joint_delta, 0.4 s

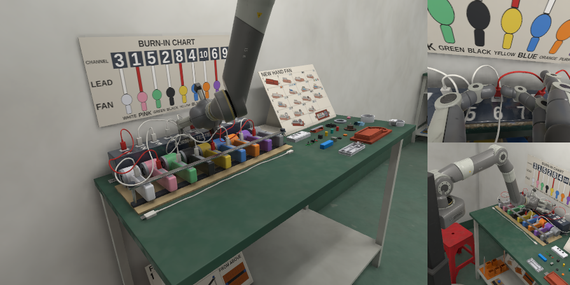R joints 19 73 -1 86 32 -57 94, 811 -325 122, 79 -50 -35, -51 -86 9, 8, tips 0 -18 159, 30 94 177, 0 13 161, -30 94 176. Torso joints 905. Base. Camera 325 423 341, 45 -83 -33, -89 -45 -7

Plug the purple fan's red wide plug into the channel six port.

R499495499500495525491492t500513493i500501499m500479487r500501500 B500500500
